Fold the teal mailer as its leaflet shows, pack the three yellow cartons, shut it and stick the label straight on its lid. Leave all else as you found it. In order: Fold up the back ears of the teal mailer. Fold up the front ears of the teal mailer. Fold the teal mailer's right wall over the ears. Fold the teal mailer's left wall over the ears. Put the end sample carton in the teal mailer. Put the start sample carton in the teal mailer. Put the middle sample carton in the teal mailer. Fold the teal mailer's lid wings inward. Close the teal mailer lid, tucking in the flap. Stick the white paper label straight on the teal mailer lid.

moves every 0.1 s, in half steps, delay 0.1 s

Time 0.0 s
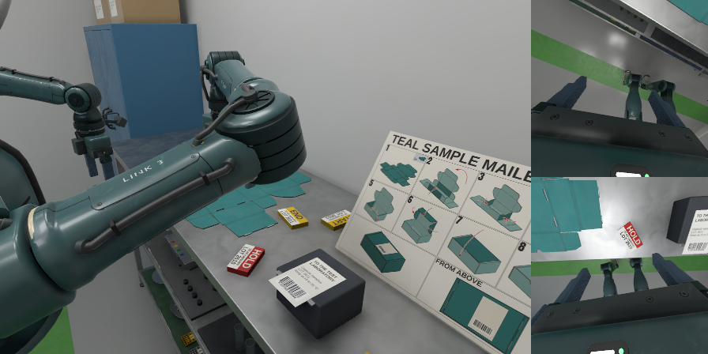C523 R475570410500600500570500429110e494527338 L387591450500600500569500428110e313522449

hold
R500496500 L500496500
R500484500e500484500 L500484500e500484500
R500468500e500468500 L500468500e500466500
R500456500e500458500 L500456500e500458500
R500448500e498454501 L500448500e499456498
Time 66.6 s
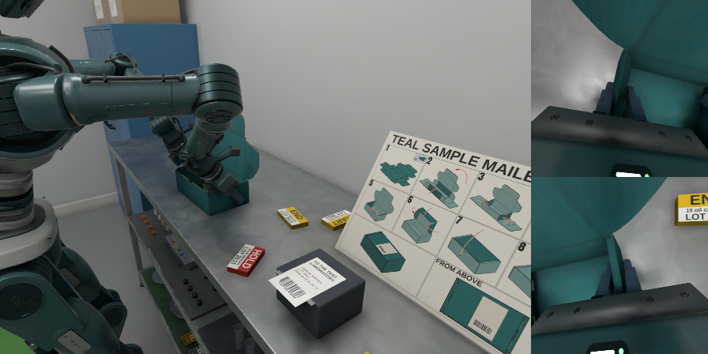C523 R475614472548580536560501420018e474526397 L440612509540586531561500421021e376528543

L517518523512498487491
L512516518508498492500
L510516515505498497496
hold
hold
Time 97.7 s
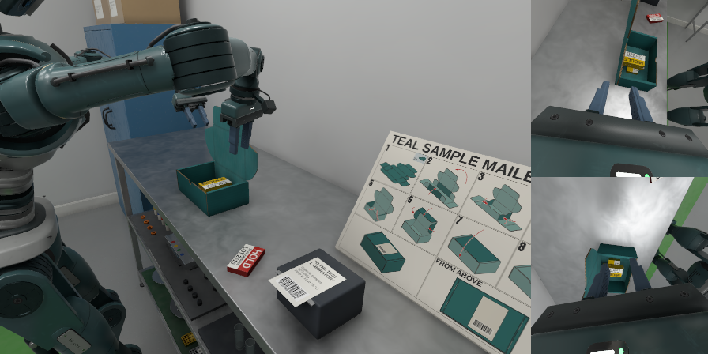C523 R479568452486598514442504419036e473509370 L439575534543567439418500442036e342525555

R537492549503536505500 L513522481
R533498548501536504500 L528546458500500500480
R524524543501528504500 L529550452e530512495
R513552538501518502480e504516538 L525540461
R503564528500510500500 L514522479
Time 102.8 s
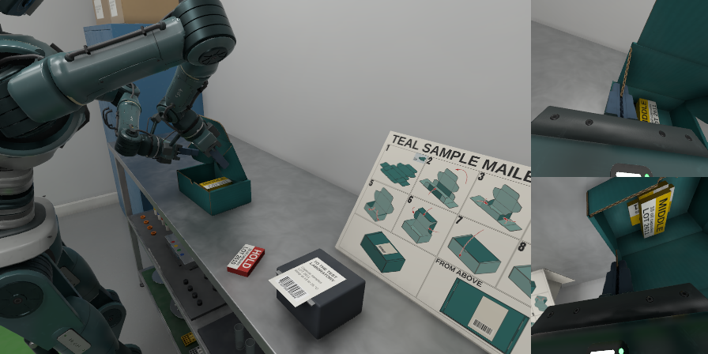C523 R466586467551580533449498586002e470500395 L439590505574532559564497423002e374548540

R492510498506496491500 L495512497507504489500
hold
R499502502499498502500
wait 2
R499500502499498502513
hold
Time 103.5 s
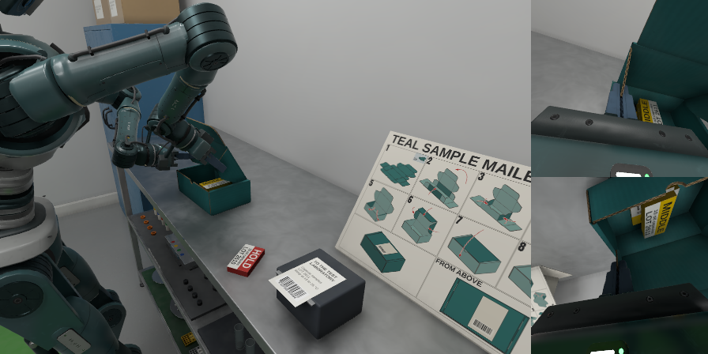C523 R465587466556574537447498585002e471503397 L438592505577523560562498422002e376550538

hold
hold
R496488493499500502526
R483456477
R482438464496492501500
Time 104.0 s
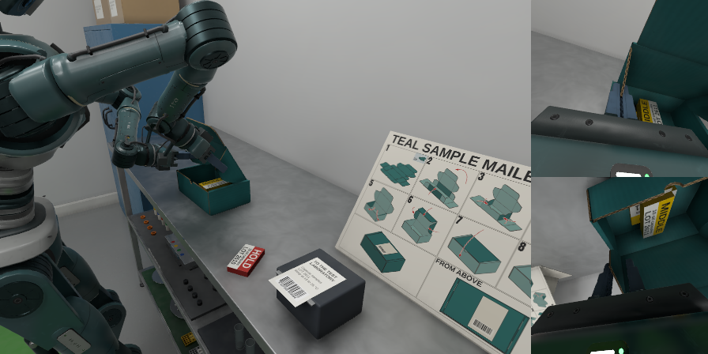C523 R464585465555574538446497584029e471502396 L438592505577523559562497421002e376550538

R500450461489480501500e497468417
R516468463484472504500e499490401
R527476461484468504500e497512392
R531476463484468504500e495524391
R531476463484468504500e488522404
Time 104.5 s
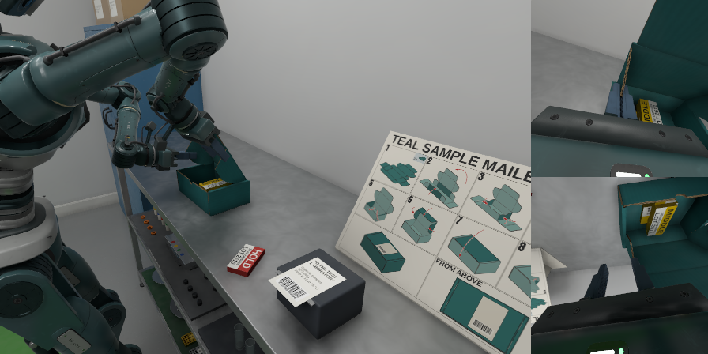C523 R466574454544580540429504570041e470497373 L438592505577523559562497421002e376550538

R529478466484468504500e483518421
R528478478483466502500e487512447
R526476494483466502500
R523474514482468504500 L499504502
R522472528484468504500
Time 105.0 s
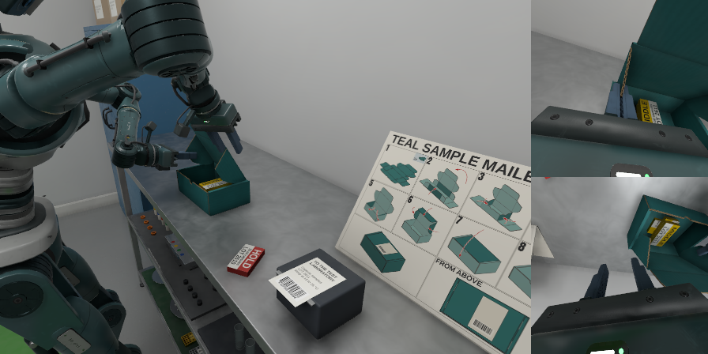C523 R474567449528588538411510544041e467501355 L438592504577523559562497421002e375550538

R519472538484466504500
R516474541482466504500
R516476543482468504500
R511478544484468504500
R501484544484468504500
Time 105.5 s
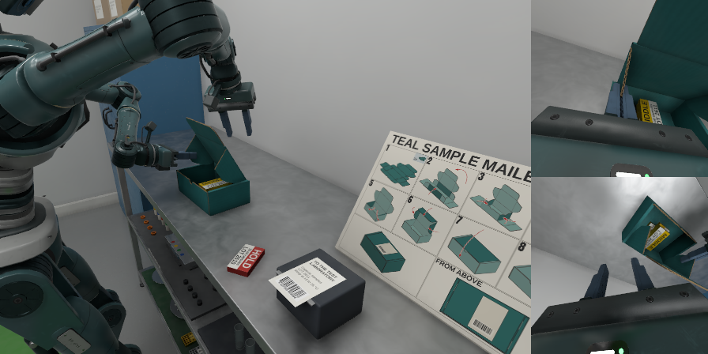C523 R478560460513594531401510513041e468496367 L438592505577523559561497421002e375550538

R491490543484468504500
R480496544484466504500
R474502545484466504500
R472506544484468504500
R470506544484468504500
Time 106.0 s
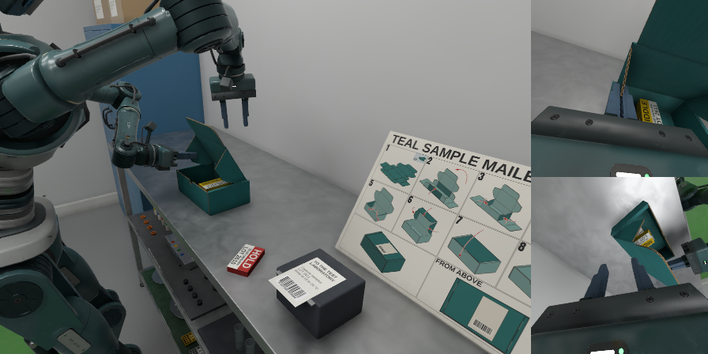C523 R474558472501598518402505480041e470496385 L438592505577523559561497421002e375550538

R468504543484468504500
R468504543484468504500e485504575
R470506544486468505500e480504575
R470506544486470505500
R470506544485470502500
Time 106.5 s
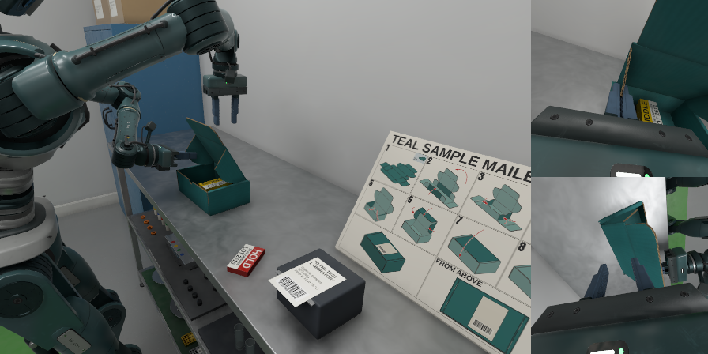C523 R465559484493600503413495451041e466497406 L438592505577523559561497421002e375550538

R465508540487472503500
R456514534493484502500
R457518522
R468518504
R478518490500500500500
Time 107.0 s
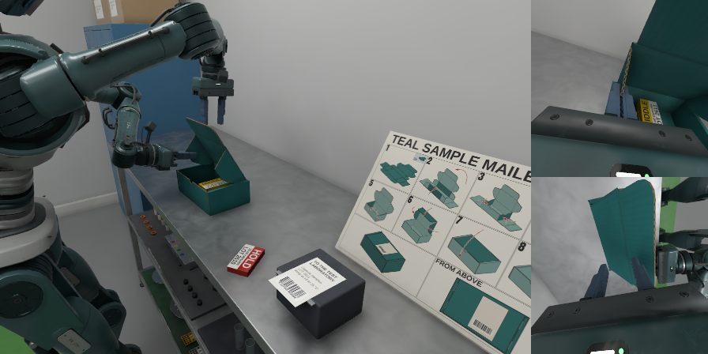C523 R454563492492599494422490439041e461500421 L438592505577523559561497421002e375550538

R483522485
R485526486
R487532488
R492538492
R497538495
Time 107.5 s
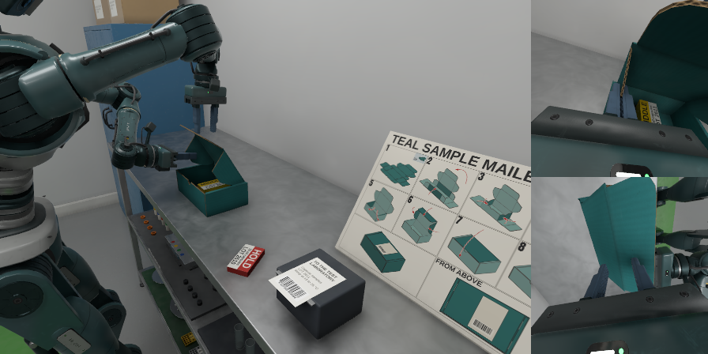C523 R449568489491599494422489439042e462501419 L437592504578522559561497421002e376551538

R502536499
R506530502
R507524504
hold
hold
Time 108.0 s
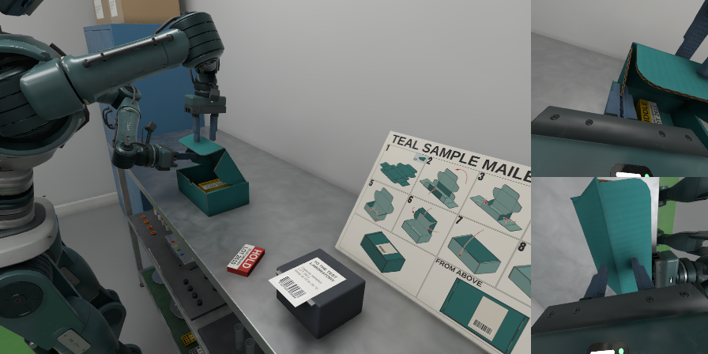C523 R449574489491599493422489439042e463504419 L438592505577523559561498421002e375550538

hold
L499502502498500501514
hold
L500502500
hold
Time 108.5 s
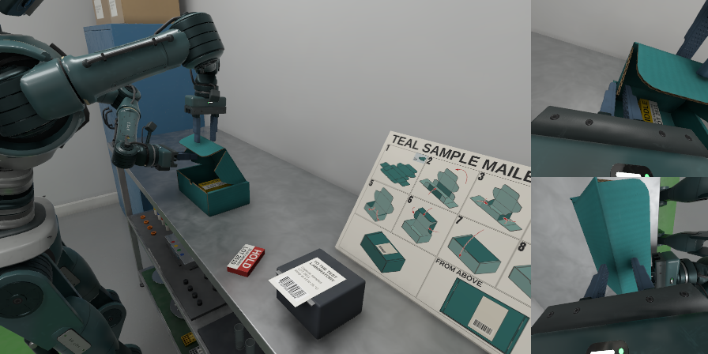C523 R449574489491599493422489439042e463504419 L437592505577524559561498421016e375550539

hold
L476492481e488522499
L441482456499502502500e473552493
L436482460496506509500e460546502
L454486488491510518500e449514520
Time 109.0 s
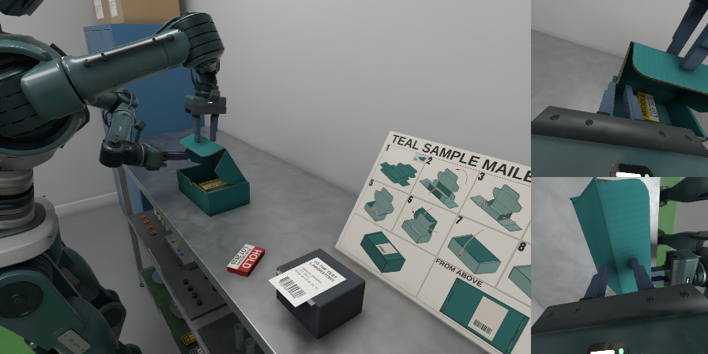C523 R449574489491599493422489439042e463504419 L429590499577526558560498420016e372556538

L474490512489512526500e443484537
L488494524486514529500e443460543
L492496529486514529500e445446545
L492498531484514531500e442440541
L490498530483514533500e439438536
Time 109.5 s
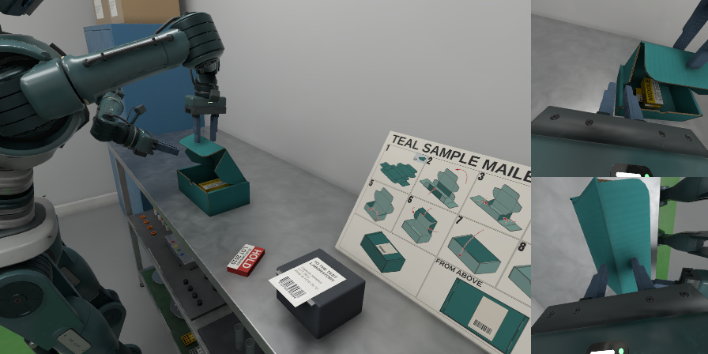C523 R449574489491599493422489439042e463504419 L423588503574552544550502413016e358550547

L490496530484514531500e439438529
L492496531484514531500
L494498531485514533500
L498502531486518529500
L503504530490524522500
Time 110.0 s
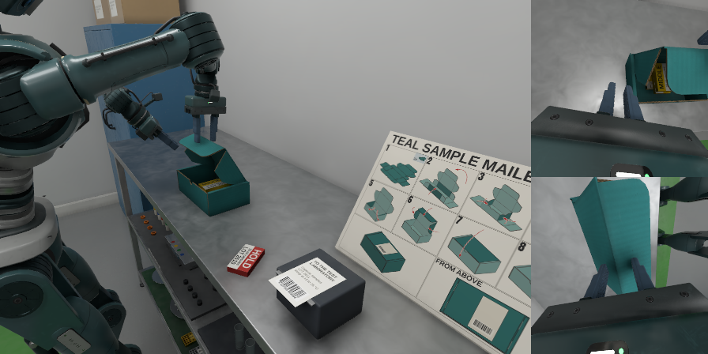C523 R449574489491599493422489439042e463504419 L421587511559577525537502407016e342535554

L511506528494528515500
L520508526497534510500
L524510527500538506500
L524510527501538504500
L526512527501538504500
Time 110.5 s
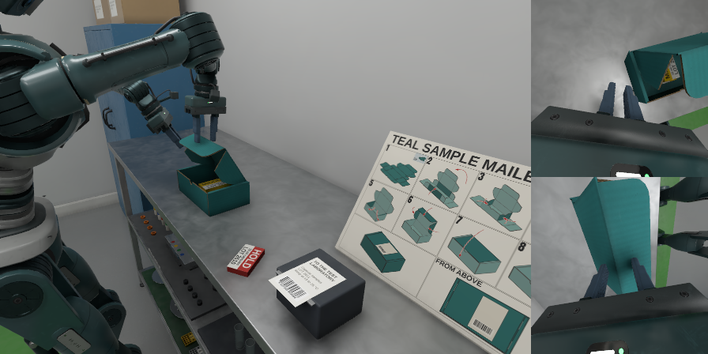C523 R449574489491599493422489439042e463504419 L425589519554584504507500400016e333529555

L526512526501538504500
L526512526501538504500
L526512526501540504484e520488501
L527512522501538502500
L530512518499538502500
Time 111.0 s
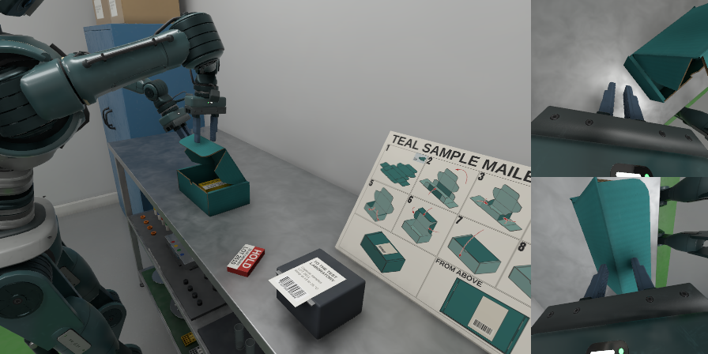C523 R449574489491599493422489439042e463504419 L433592526550586485471500404012e335527555

L539522508495534495500
L552530499490530483500
L558534492487528478500
L561534487486526476500
L559536474489528480500
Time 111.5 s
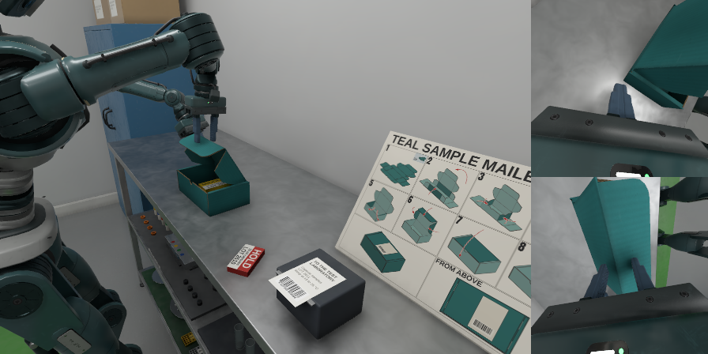C523 R449574489491599493422489439042e463505419 L446598526552578464445499417000e344534554

L554536460493532488500
L549534447496534493500
L545536437499536498500e576534464
L529528444501530498500e560520470
L507516458501518498500
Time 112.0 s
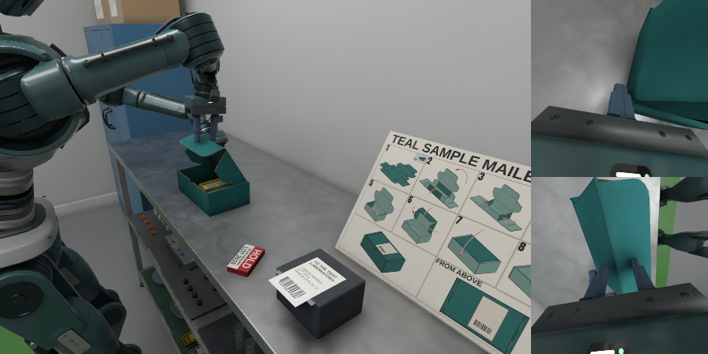C523 R449574489491599493422489439042e463504419 L459608513544571444422500438000e362547547

L495508478500508500500
hold
L496504491
hold
hold
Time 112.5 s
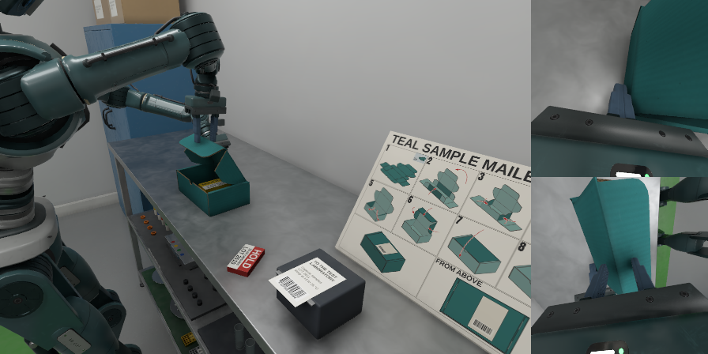C523 R449574489491599493422489439042e463504419 L460609510541570442418500442000e365549545

R499516498506504493500
R495528495512508487500
R495534495515506483500
R498534499515504481500
R500536500517502475500e494480498
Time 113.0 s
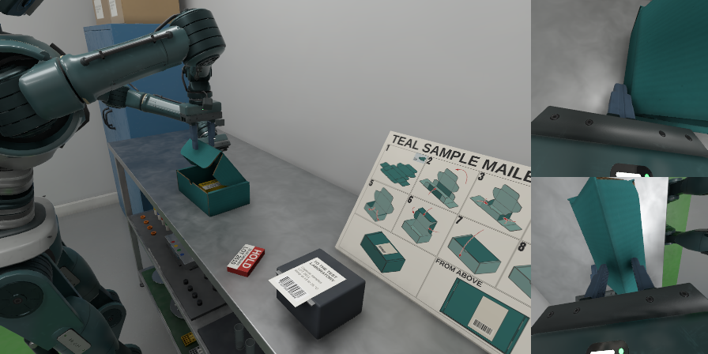C523 R448579487500600500419501441042e464503417 L459609510541570442418500442000e365549545

R496534499520500472500
R493532496522500471500
R491532494522500471500
R490534491522500471500
R490534491522500471500
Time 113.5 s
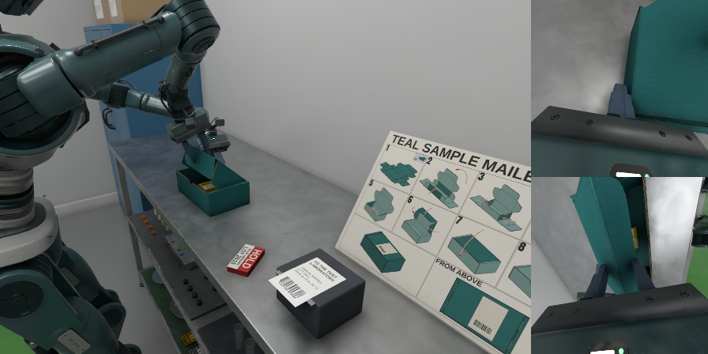C523 R446587486526595519423532444042e461497418 L459609509541570442418500443000e365549545

R489534493520500472500e476498537
R489532493519500476503e478508538
R486524490503500497500e492508516
R483516487487500519507
R485514488480500528500
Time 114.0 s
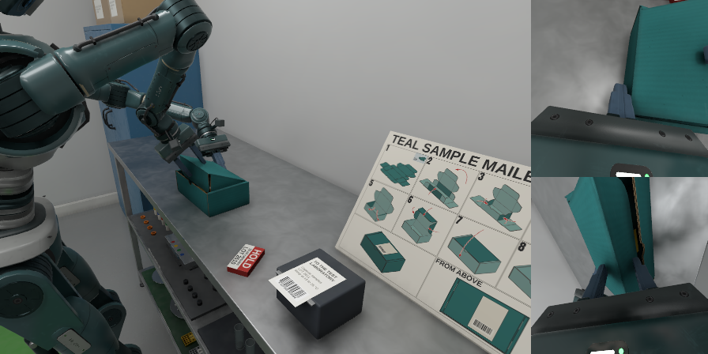C523 R443595483540587528430549448050e456497425 L459610509541570442418500443000e365549545

R486518490478500529504
R488520491478502529500
R491520494477502531500
R495520495477500531500
R499518498480500530500
